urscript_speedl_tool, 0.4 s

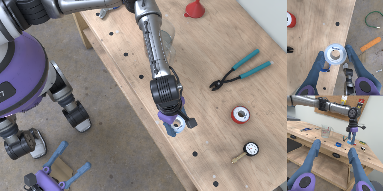R -198 811 141, 64 0 77, 77 0 -64, 80. L 111 872 259, 25 95 -16, -53 0 -85, 58. Camera 984, 0 93 38, 100 0 0

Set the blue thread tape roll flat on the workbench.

speedl(in_tool([0.000, 0.000, 0.000, 0.00, 0.00, 0.00]), a=5) # right
rq_move(51) # right
speedl(in_tool([0.096, -0.108, 0.161, 0.01, 0.01, -0.04]), a=5) # left
rq_move(137) # left
